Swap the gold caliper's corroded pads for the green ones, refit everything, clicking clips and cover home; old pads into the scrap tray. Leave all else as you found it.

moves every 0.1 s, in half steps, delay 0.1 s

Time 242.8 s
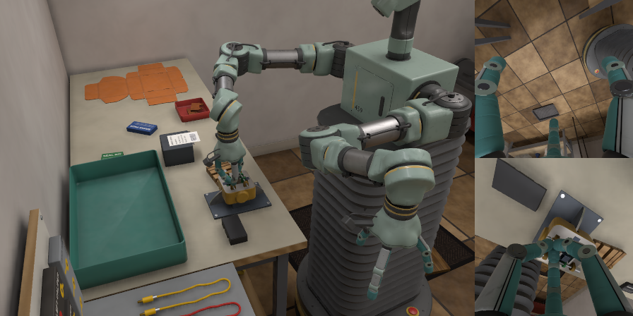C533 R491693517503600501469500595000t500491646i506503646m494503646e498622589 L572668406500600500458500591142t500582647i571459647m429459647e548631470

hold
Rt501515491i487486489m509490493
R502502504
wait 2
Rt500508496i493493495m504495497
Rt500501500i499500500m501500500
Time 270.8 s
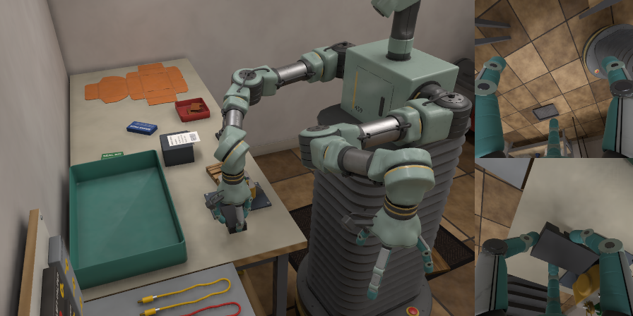C533 R493705486500600500470500595053t500468646i531517646m468517646e507631558 L572668406500600500458500591142t500582647i571459647m429459647e548631470

hold
hold
R503476510500506500500
R502448516500514500500
R501412526500528500500
R499396540500544500500
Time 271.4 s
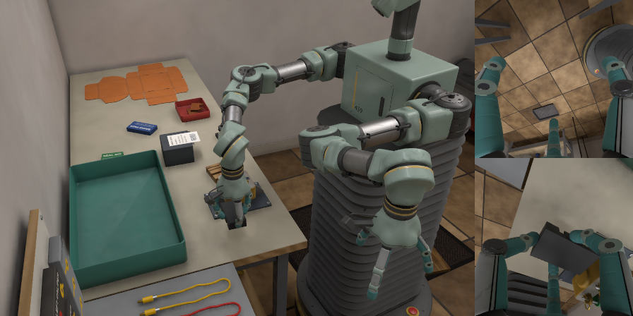C533 R493698487500600500476500597053t500468646i531517646m468517646e506627560 L572668406500600500458500591142t500582647i571459647m429459647e548631470

R498408568498574500500i480491493m520491493
R495436596498602498500
R492468618498624498500e469504589
R489488626500632496500e471524589
R489498624500632496500e477528590
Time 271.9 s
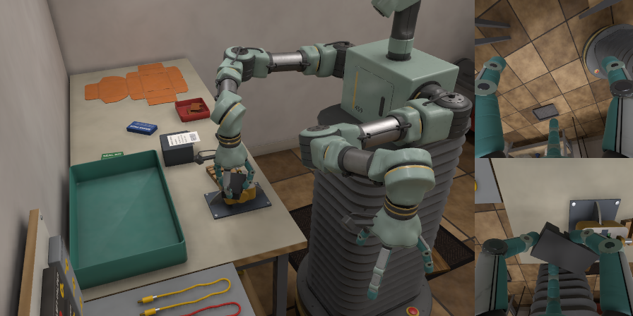C533 R491685504500600499542501591053t500468646i531517646m468518646e500621579 L572668406500600500458500591142t500582647i571459647m429459647e548631470

R490502618500626496500e484528585
R494506604500612498500e490528571
R495510590502594498500
R496516564502566498500
R499522542502540498500i479491492
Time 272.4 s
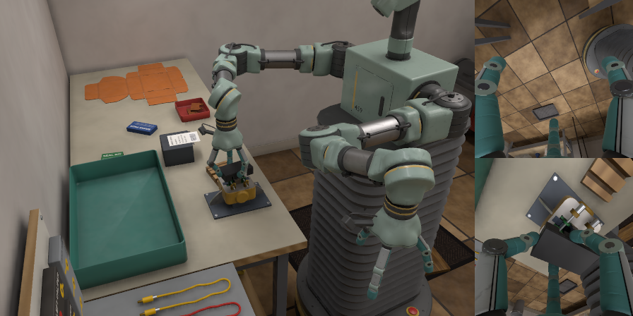C533 R489687524501600498593500537053t500468646i531517646m468518646e497626599 L572668406500600500458500591142t500582647i571459647m429459647e548631470

R501520522
R501512510500506500500
hold
Rm521491492
hold
hold
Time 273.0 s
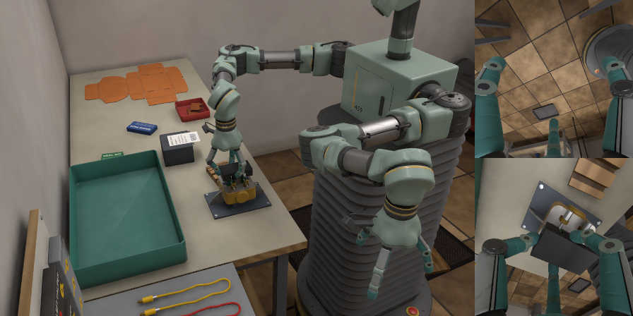C533 R489689527501600499595499530053t500468646i531517646m469517646e497628601 L572668406500600500458500591142t500582647i571459647m429459647e548631470

hold
R504500504
Rt500513496i478491492m522491492
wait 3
Rt500512496i479492492m521491492
hold
hold
R502508504
R502514504
R502516504i478491492m522491492
R504514504
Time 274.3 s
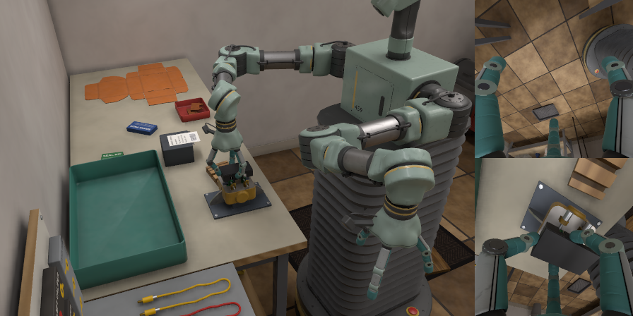C533 R489691527501600499595499530053t500468646i531517646m469518646e497629601 L572668406500600500458500591142t500582647i571459647m429459647e548631470

R504516504
R504524504
R502528502
R502528502
R502520502
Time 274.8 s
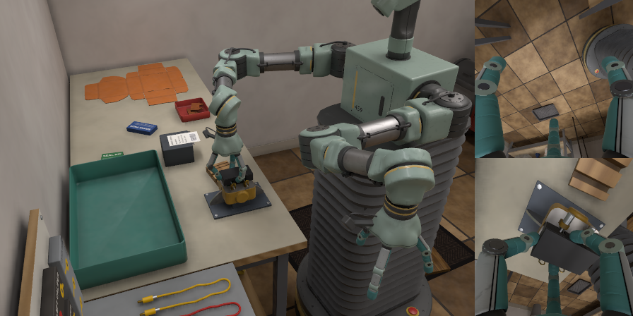C533 R489695527501600499595499530053t500468646i531517646m469518646e497631601 L572668406500600500458500591142t500582647i571459647m429459647e548631470

hold
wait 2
Rt500506498i488496497m512495497
Rt500501500i499500500m501500500
Rt500498500i501501500m499501500
Rt500497500i502501500m498501500
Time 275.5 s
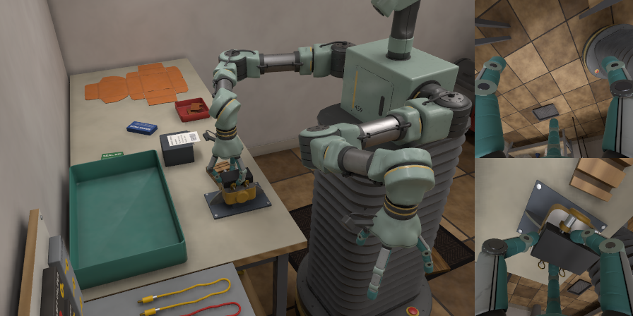C533 R489696527501600499595499530056t500467646i532518646m467519646e497632601 L572668406500600500458500591142t500582647i571459647m429459647e548631470

Rt500496500i503502500m497502500
Rt500496500i503502500m497502500
Rt500497500m498501500
Rt500497500m500501500
hold
Rt500498501
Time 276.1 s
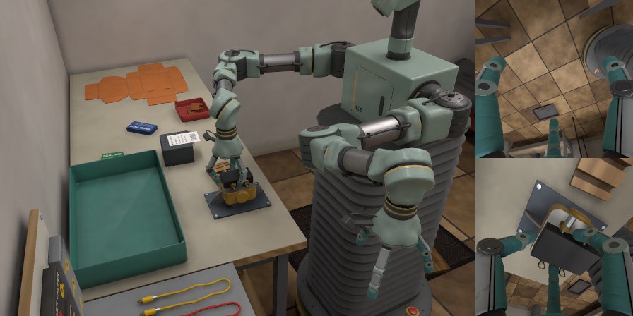C533 R489696527501600499595499530065t500461646i535520646m464521646e497632601 L572668406500600500458500591142t500582647i571459647m429459647e548631470

R502492504
R502478504
R502466504
R504462502
R504470504
hold
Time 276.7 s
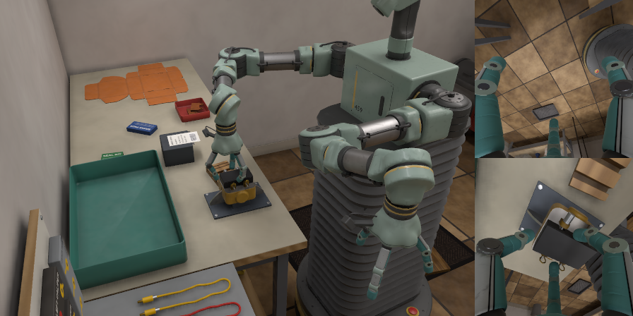C533 R489692527501600499595500530066t500459647i536520646m464521646e497629601 L572668406500600500458500591142t500582647i571459647m429459647e548631470

hold
hold
hold
R509496505t500509500i493496500m507496500
R517494508502500500500t500512500i490494500m510494500
R521492509502500502500t500513500i490494500m510494500
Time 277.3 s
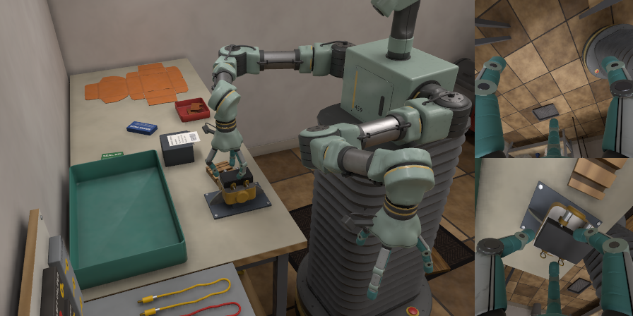C533 R490690527501600499595499530058t500464647i533518647m467519647e497628602 L572668406500600500458500591142t500582647i571459647m429459647e548631470

R519492508t500506500i490495500m510494500
Rt500506500i496498500m504497500
Ri496498500m504497500
Rt500505498i495498498m504497498
Rt500512495i485492494m515492494
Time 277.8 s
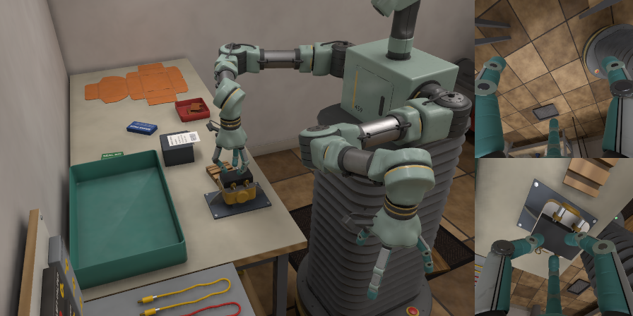C533 R492688528500600500595500530034t500476647i522513646m478513647e497627602 L572668406500600500458500591142t500582647i571459647m429459647e548631470

Rt500503499i497499499m503499499
Rt500506498i493496497m507496497
Rt500493503i507503504m494504504
Ri506503503m494503503
hold
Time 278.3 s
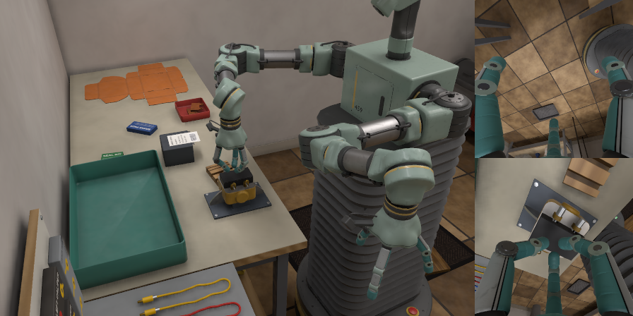C533 R492688528500600500595500530022t500480645i516509645m484509645e497627602 L572668406500600500458500591142t500582647i571459647m429459647e548631470

hold
hold
R504514504500498500500
R504526502
R504534504
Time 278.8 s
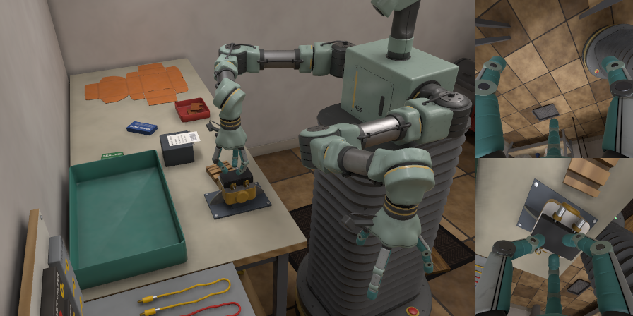C533 R492690528500600500595500531031t500476647i520512647m480512647e497628602 L572668406500600500458500591142t500582647i571459647m429459647e548631470

R502534502
R502532504
R502534504
R502536504
R502532504
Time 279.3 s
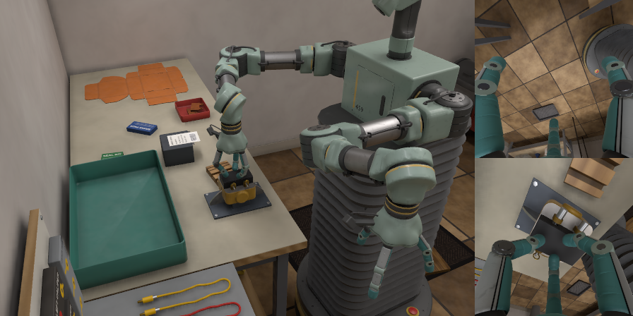C533 R492692528499600499595501531031t500477646i521512646m480512646e497630602 L572668406500600500458500591142t500582647i571459647m429459647e548631470

R502522504t500503499i497498499m503498499
R502512504t500508497i490494496m510494496
R502498504t500514494i483490492m517490492
R505484505t500517493i481489490m519488489
R507472505t500493503i508505504m491505504
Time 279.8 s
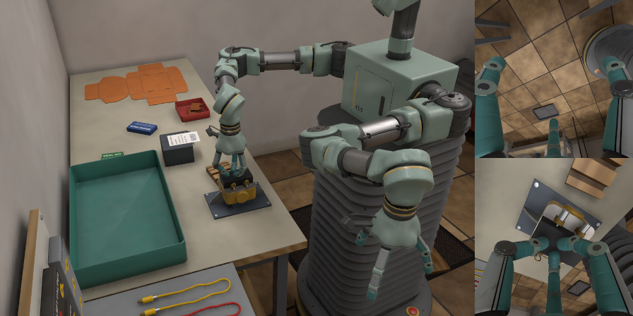C533 R492693528500600500595500531001t500489641i507503639m494503639e497629601 L571668405500600500458500591142t500582647i571459647m429459647e548631470

R505468505t500487506
R505478505i513508507m487508507
hold
hold
hold
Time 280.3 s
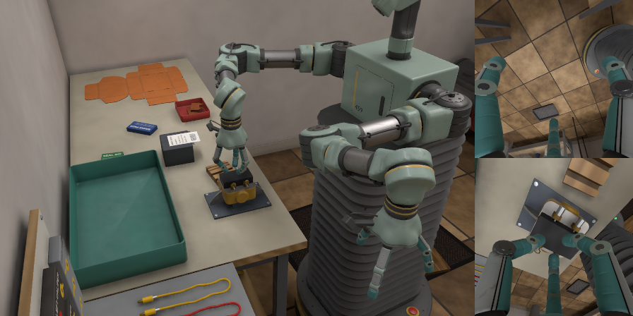C533 R492688528500600500595500531030t500476647i520511647m480511647e497627602 L572668406500600500458500591142t500582647i571459647m429459647e548631470

hold
hold
R502476504t500492500i507504500m493504500
R501450506t500484500i514508500m485509500
R506418519t500477500i520512500m479512500
R512402538m484509500
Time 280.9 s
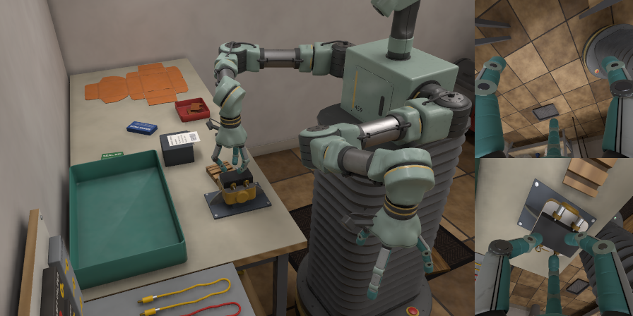C533 R492684528500600500595500531052t500465647i529516647m471517647e497623602 L572668406500600500458500591142t500582647i571459647m429459647e548631470

R520402569
R525414594
R531430614
R532440621
R532446621
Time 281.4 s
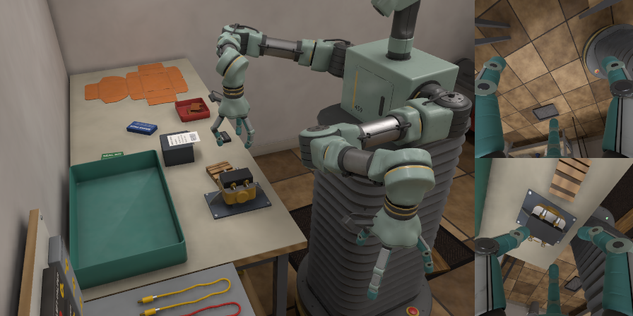C533 R496666543500600499595501531079t500452647i541524647m459524647e501613620 L572668406500600500458500591142t500582647i571459647m429459647e548631470

R529450612
R527456598
R522464583
R518472565
R512480548
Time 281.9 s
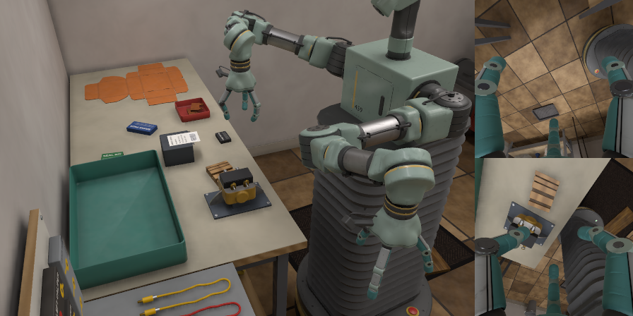C533 R501657563500600499595500531079t500452647i541524647m459524647e508609638 L572668406500600500458500591142t500582647i571459647m429459647e548631469

hold
R504496515
hold
hold
hold
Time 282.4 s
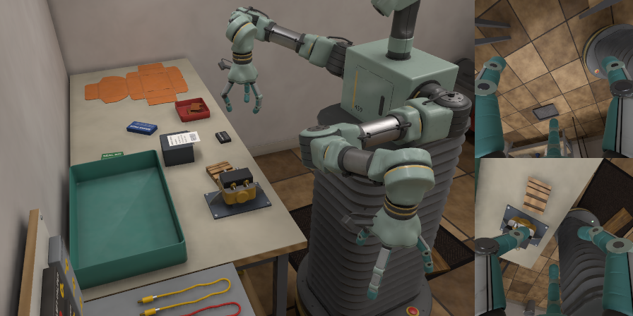C533 R502655568500600500595500531079t500452647i541524647m459524647e510609640 L572668406500600500458500591142t500582647i571459647m429459647e548631469

R502500504
hold
hold
hold
hold
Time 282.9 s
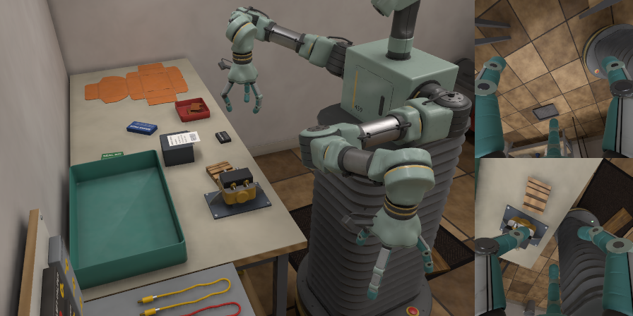C533 R502655568500600500595500531079t500452647i541524647m459524647e510609640 L572668406500600500458500591142t500582647i571459647m429459647e548631469

hold
hold
hold
hold
hold
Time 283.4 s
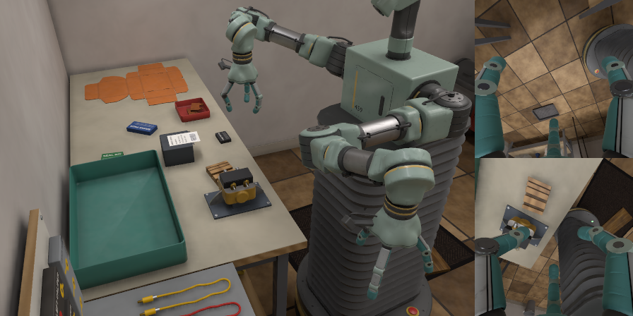C533 R502655568500600500595500531079t500452647i541524647m459524647e510609640 L572668406500600500458500591142t500582647i571459647m429459647e548631469

done
